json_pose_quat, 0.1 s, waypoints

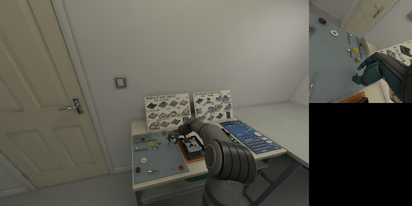R 498 -71 77, 0 0 -100, 68 74 0, 11, tips 13 23 104, 13 56 105, 5 37 62. Base. Camera 29 141 629, 87 -16 -46, -18 -98 0
{"arm": {"position": [0.498, -0.071, 0.077], "rotation": [0.001, 0.363, 0.932, 0.000], "gripper": 0.011, "thumb": [0.013, 0.023, 0.104], "index": [0.013, 0.056, 0.105], "middle": [0.005, 0.037, 0.062]}, "base": [0.000, 0.000, 0.000]}

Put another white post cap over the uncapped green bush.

{"arm": {"position": [0.513, -0.014, 0.077], "rotation": [0.000, 0.165, 0.986, 0.004], "thumb": [0.013, 0.024, 0.104], "middle": [0.005, 0.036, 0.061]}, "base": [0.000, -0.001, 0.000]}
